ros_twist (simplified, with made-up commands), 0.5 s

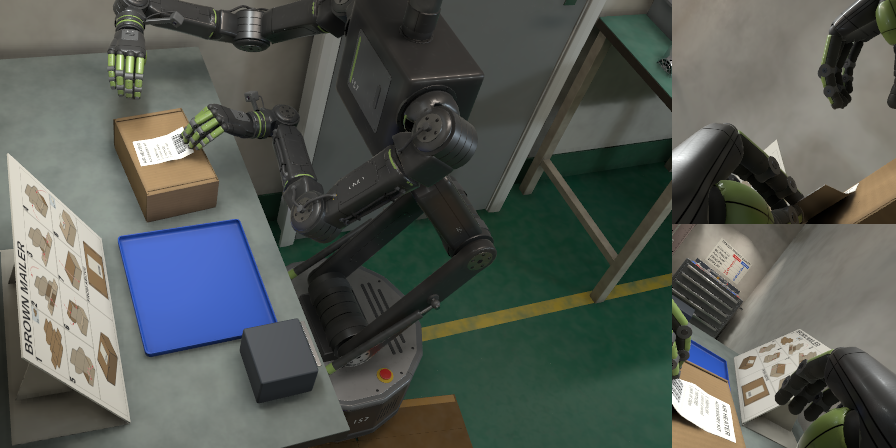R 521 -252 962, 14 63 -76, 16 75 65, 47, tips 15 16 125, 21 78 126, 4 78 125, -12 78 122, -27 81 109. L 428 -149 915, 87 13 -47, -47 -5 -88, 0, tips 16 -40 124, 22 -51 125, 4 -52 125, -12 -47 121, -27 -49 110. Base. Camera 776 1087 2112, -36 -58 -73, -92 34 19

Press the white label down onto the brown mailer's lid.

right_twist: {linear: {x: 0.003, y: 0.107, z: -0.014}, angular: {x: -0.01, y: 0.00, z: 0.05}}
right_gripper: {position: 0.047}
right_thumb: {thumb_x: 0.000, thumb_y: 0.000, thumb_z: 0.000}
right_index: {index_x: 0.000, index_y: 0.000, index_z: 0.000}
right_middle: {middle_x: 0.000, middle_y: 0.000, middle_z: 0.000}
right_ring: {ring_x: 0.000, ring_y: 0.000, ring_z: 0.000}
right_little: {little_x: 0.000, little_y: 0.000, little_z: 0.000}
left_twist: {linear: {x: -0.008, y: -0.009, z: 0.000}, angular: {x: 0.00, y: -0.01, z: 0.10}}
left_gripper: {position: 0.000}
left_thumb: {thumb_x: 0.000, thumb_y: 0.000, thumb_z: 0.000}
left_index: {index_x: 0.000, index_y: 0.000, index_z: 0.000}
left_middle: {middle_x: 0.000, middle_y: 0.000, middle_z: 0.000}
left_ring: {ring_x: 0.000, ring_y: 0.000, ring_z: 0.000}
left_little: {little_x: 0.000, little_y: 0.000, little_z: 0.000}
cmd_vel: {linear: {x: 0.000, y: 0.000}, angular: {z: 0.000}}
